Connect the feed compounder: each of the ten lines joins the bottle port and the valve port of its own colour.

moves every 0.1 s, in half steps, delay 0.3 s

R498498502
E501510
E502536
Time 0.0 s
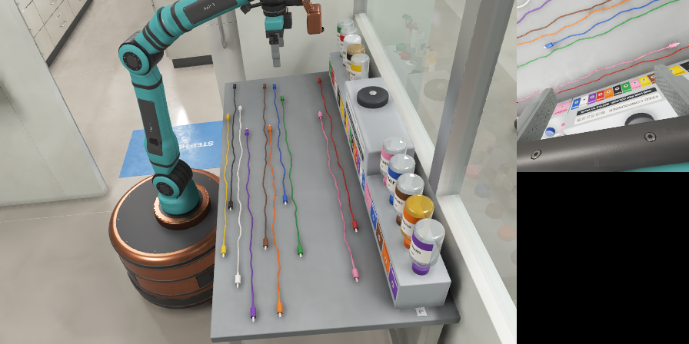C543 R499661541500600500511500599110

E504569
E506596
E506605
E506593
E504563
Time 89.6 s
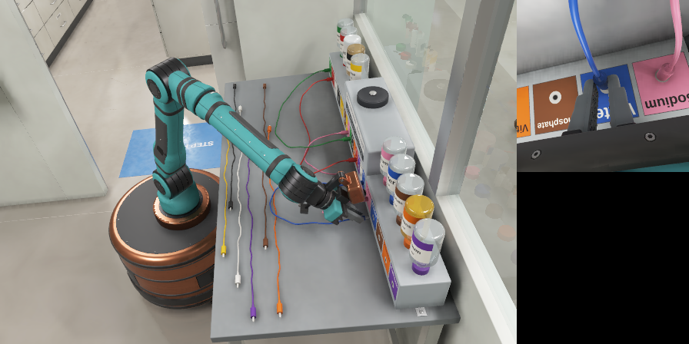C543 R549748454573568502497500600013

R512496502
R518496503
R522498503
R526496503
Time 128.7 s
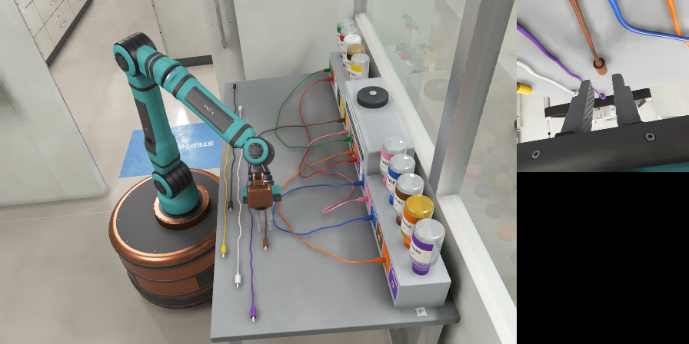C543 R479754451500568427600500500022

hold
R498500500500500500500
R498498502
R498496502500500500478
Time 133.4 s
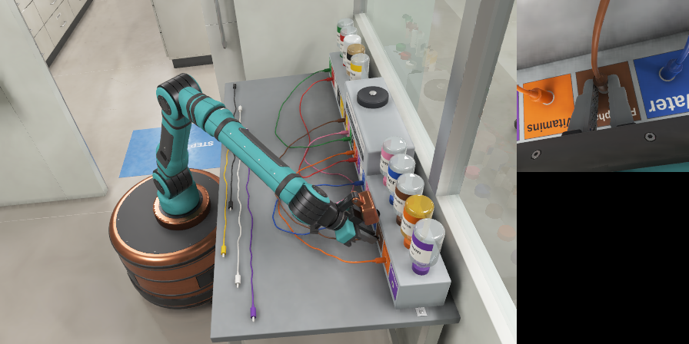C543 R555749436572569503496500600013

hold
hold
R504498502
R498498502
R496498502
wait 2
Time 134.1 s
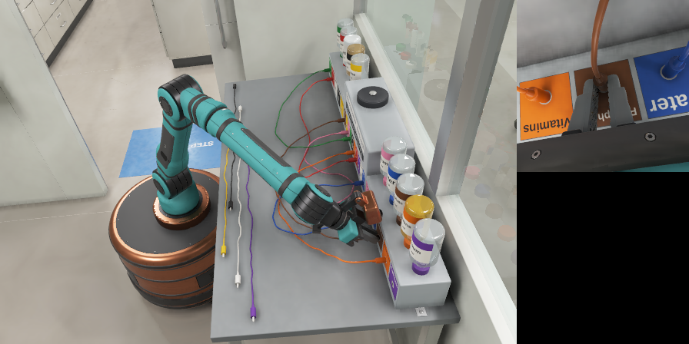C543 R556749436572569503496500600013

R498496502
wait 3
R498496502500500500510
R498496502500500500509
hold
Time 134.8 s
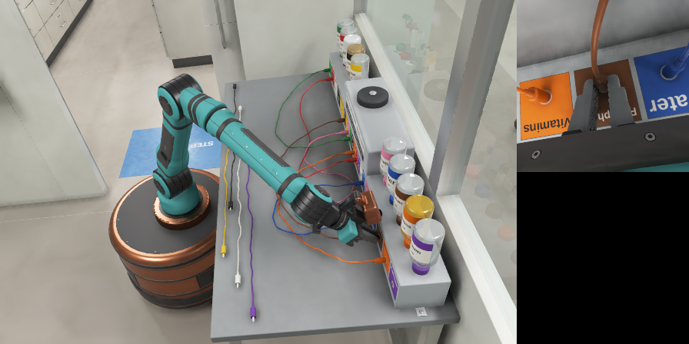C543 R556749436573568502497500600013

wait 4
R490486502
R476474501500498500500
R450454500500494500500
R422436499500488500500
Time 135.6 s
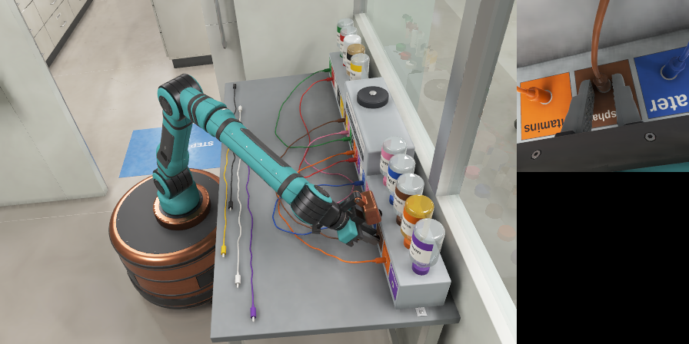C543 R556749436573568502497500600022

R394424503500480500500
R373416510500474500500
R362422536500468500500
R364434570500462500500
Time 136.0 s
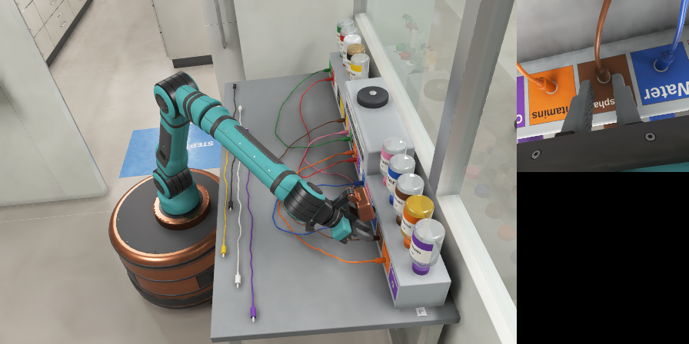C543 R550744436573568504494500600022

R373452606500456500500
R383466632500454500500
R393476648502454501500
R400484658502454501500
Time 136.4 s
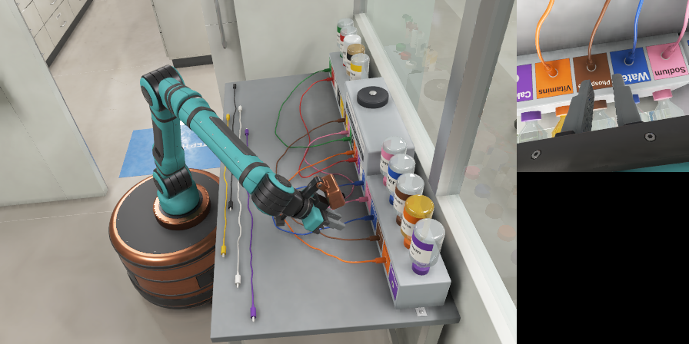C543 R530732440571568516478500598022

R405490662502454501500
R411494666502452501500
R415496668502454501500
R417498668502454501500
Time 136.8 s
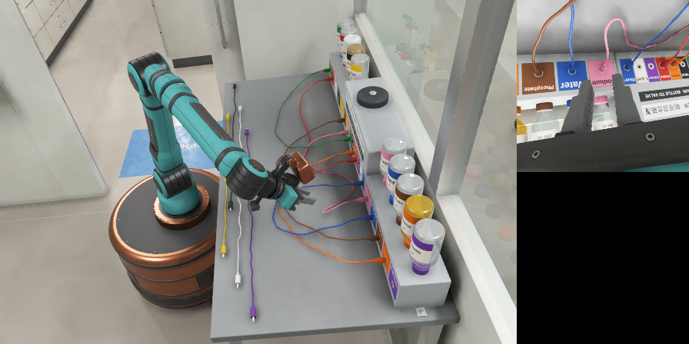C543 R512727461566568532456501590022

R420502668502454501500
R421504669500454500500
R425506670501454501500
R424508669501456501500
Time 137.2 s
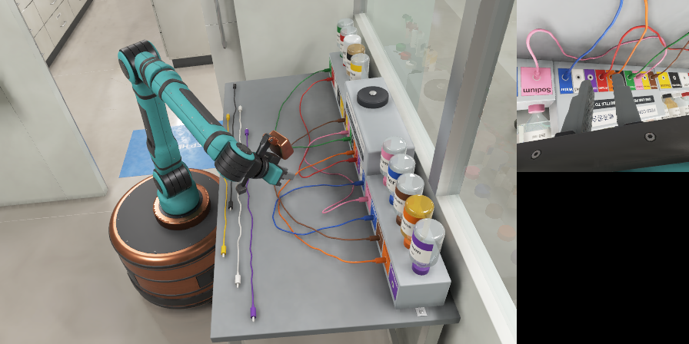C543 R497727490555568549433501574022

R426512670500454503500
R424514669501454502500
R425520670500452500500
R425526668500452500500
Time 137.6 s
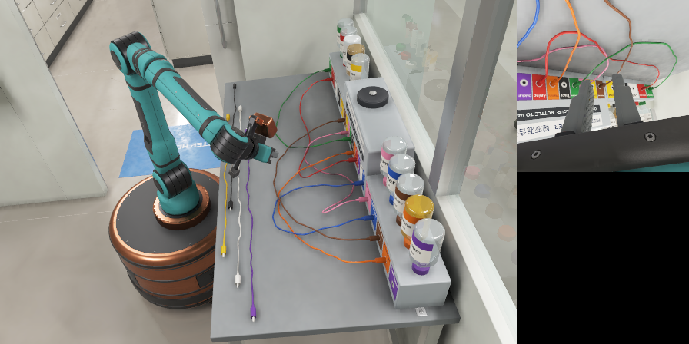C543 R487728513543568560419501558022

R429534665500452500500
R430544662501450502500
R435558648501450502500
R444572633500452502500
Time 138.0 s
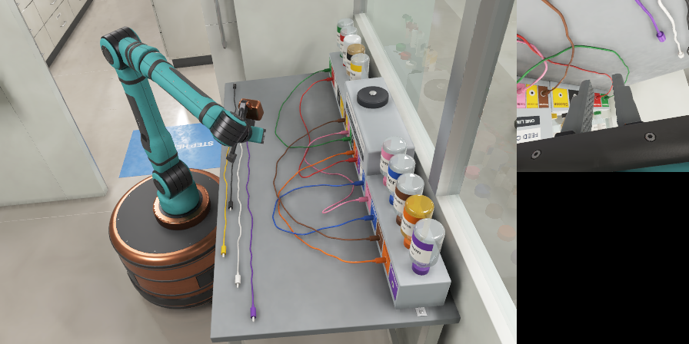C543 R475731539527568568407501536022

R456576601500460500500
R471574569502468500500
R484554539502480500500
hold
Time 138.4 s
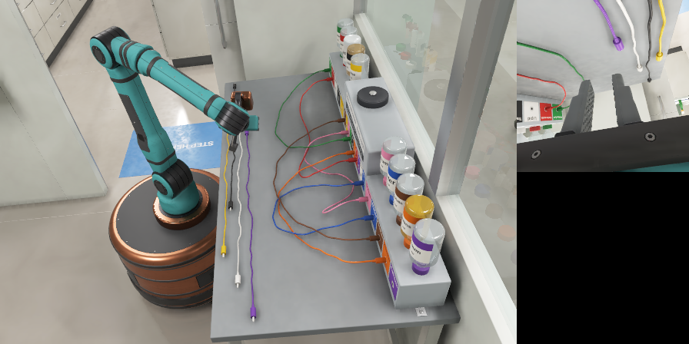C543 R465739563508569572401500510022

R496512508500496500500
hold
hold
hold
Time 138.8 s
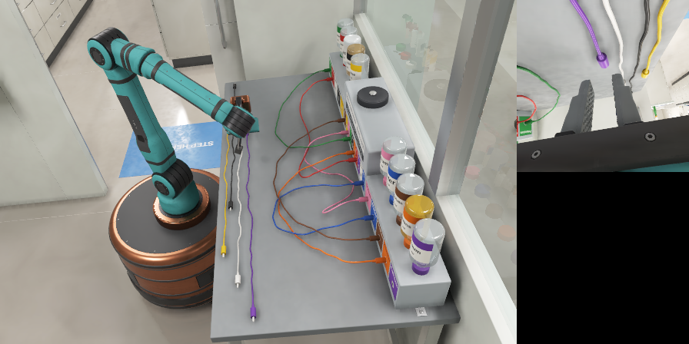C543 R462749572498568573400500497022

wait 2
R498502508
R497508518
R497518530500498500500
R496526540
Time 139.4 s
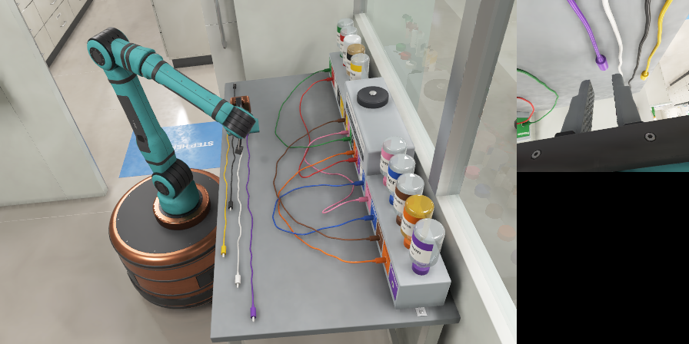C543 R462750572497568573400500496022

R498534546
R496538546
R496536536
R497530524
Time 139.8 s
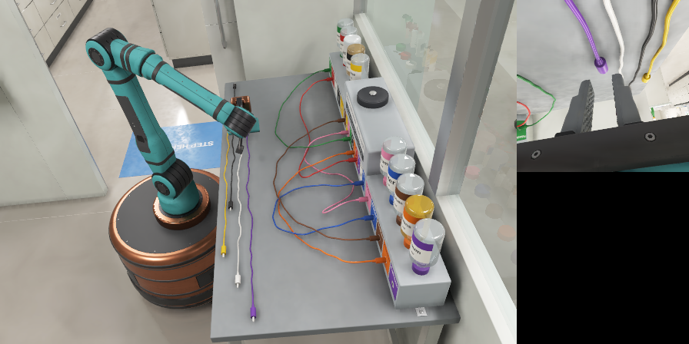C543 R461753577496568573400500495022

R497520512
hold
hold
hold
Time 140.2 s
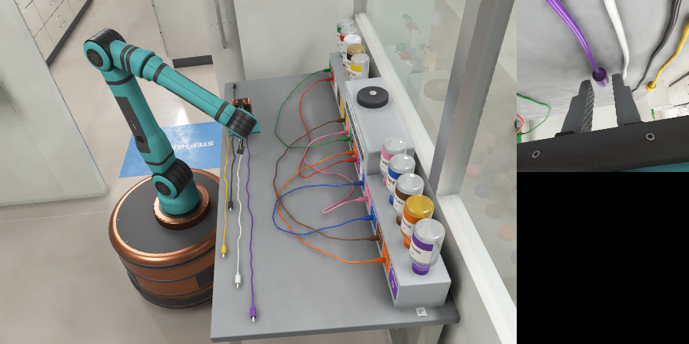C543 R461759583496568573400500495022

R500498502500500500478
hold
hold
R498498500
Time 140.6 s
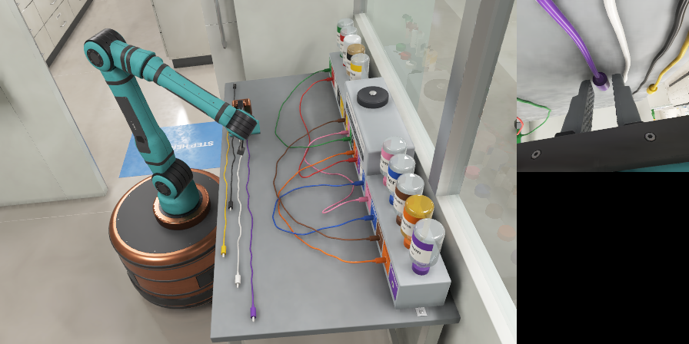C543 R461759583496568573400500495021

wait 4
R498500500
hold
hold
R500484498
R506466498500504500500
R520436495500512500500
